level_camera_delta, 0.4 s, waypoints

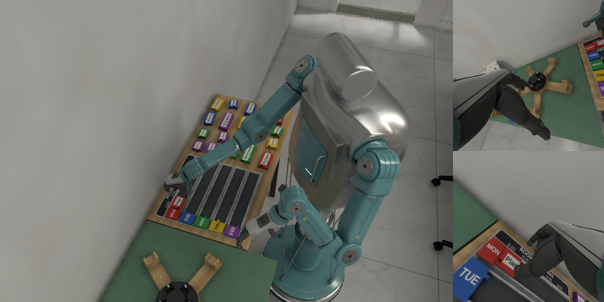R -242 1352 962, 0 100 0, -94 0 33, 34, tips 15 12 125, 15 80 125, 6 43 74. L 81 1127 616, 0 100 0, 96 0 29, 96, tips 15 12 123, 21 -106 124, 4 -106 125. Base. Camera 1450, -1 75 66, 100 2 0

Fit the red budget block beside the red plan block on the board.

R626519577500501500501t500500500m500500500 L500500500 B500500500
